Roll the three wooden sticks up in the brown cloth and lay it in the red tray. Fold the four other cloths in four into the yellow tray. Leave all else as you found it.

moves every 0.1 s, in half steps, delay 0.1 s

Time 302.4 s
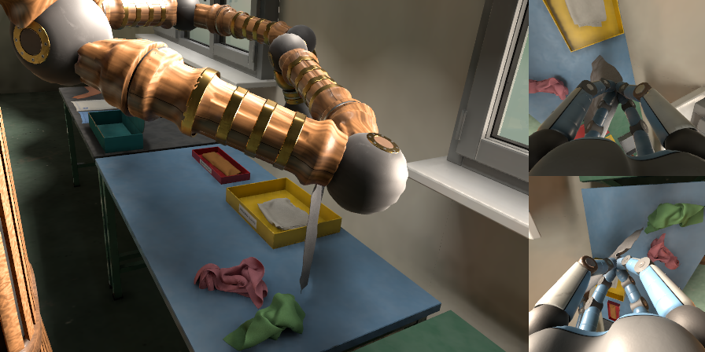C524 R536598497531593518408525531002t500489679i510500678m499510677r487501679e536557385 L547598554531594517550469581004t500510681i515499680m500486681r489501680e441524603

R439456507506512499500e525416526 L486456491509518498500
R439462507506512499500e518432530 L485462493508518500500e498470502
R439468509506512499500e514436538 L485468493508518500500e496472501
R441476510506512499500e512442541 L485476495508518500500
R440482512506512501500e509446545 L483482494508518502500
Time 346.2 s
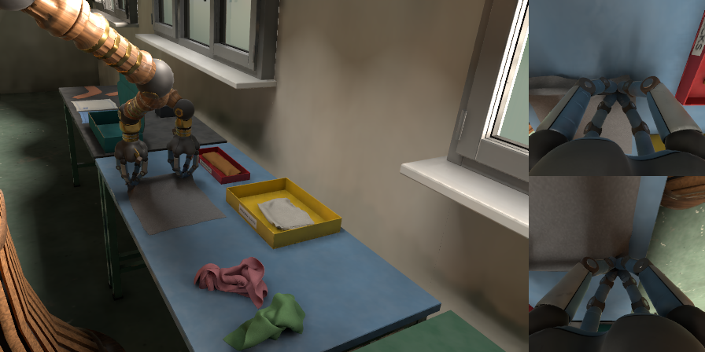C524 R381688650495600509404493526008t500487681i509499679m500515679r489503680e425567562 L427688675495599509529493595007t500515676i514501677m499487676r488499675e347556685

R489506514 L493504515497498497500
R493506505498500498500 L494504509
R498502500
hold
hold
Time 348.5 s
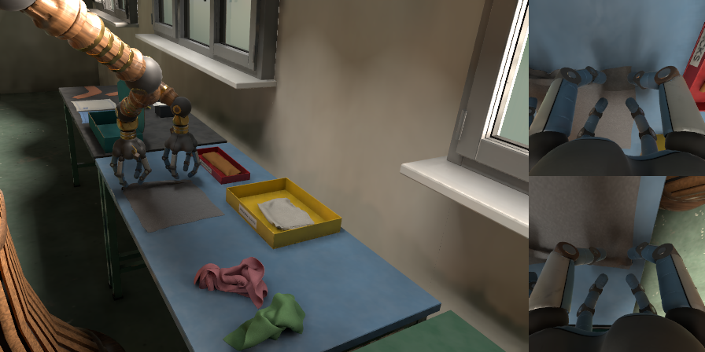C524 R379688654498600504404497527060t500460678i540500679m500540678r460500679e417566568 L425688679498600504528497596059t500539678i539500679m500460679r460500679e342557687

R499492496 L501490496498500500500
R498478491498500500500 L503480495
R499466485497502497500 L506466491497502497500
R501462478497502497500 L515460487497502497500e504480509
R499466467497502497500 L522464482497500497500
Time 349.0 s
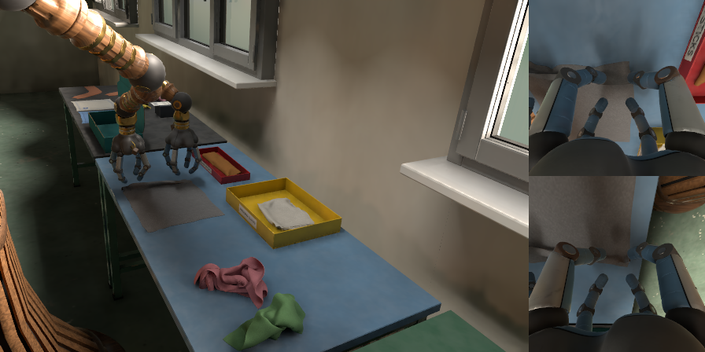C524 R379683652500600502404499528060t500460678i540500679m500540678r460500679e419564568 L426683678499600501529499596059t500539678i540500679m500460679r460500679e341555688

R503478458496502499500e531490488 L532478474
R507492450e533496480 L538492467
R508498442e537502471 L543498460
R508500436e540504466 L548498457
R508500434e540506466 L546498455
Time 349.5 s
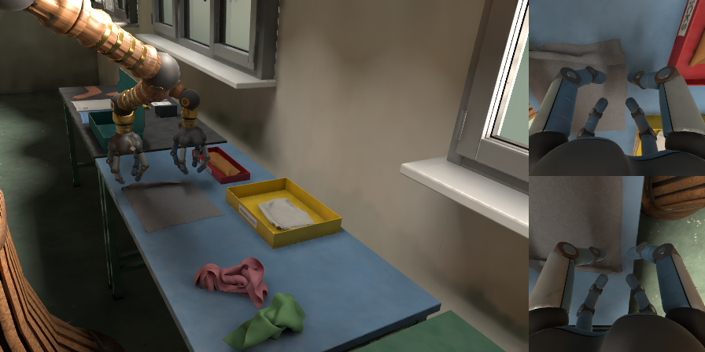C524 R380679639500600501404500528060t500460678i540500679m500540678r460500679e431562562 L437679670500600500529500596059t500539678i540500679m500460679r460500679e348553687

R509500437e536506465 L544498456
R508504444e529506469 L543502462
R507512450e520508474 L539510470
R505522458 L532522474
R505528468 L527528479
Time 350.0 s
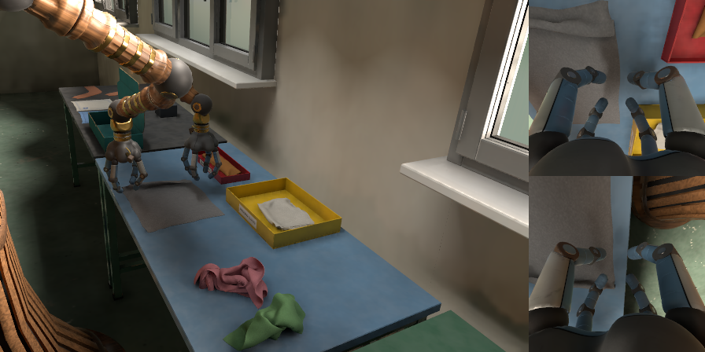C524 R383682624500600500404500528060t500460678i540500679m500540678r460500679e441564552 L449681660500600500529500596059t500539678i540500679m500460679r460500679e361556680

R503526476 L518526483
R501518484 L511516488
R500508490 L506506493
R499502496
L498498498
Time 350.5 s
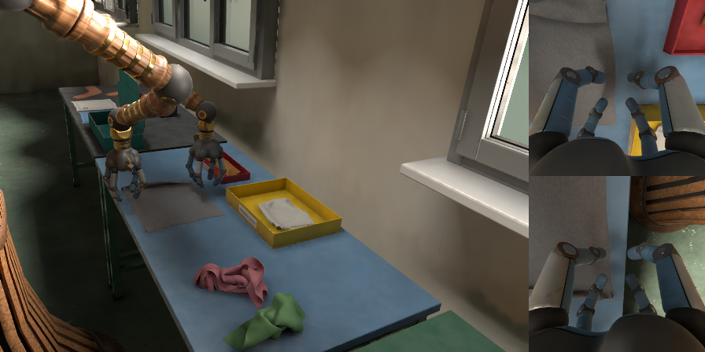C524 R384687620500600500404500528060t500460678i540500679m500540678r460500679e442567549 L454687658500600500529500596059t500539678i540500679m500460679r460500679e366560675

hold
R500500498 L498500498
R502506498 L500506502
R502514498500502500500 L499514506500502500500
R504524499500504500500 L497524512500504500500
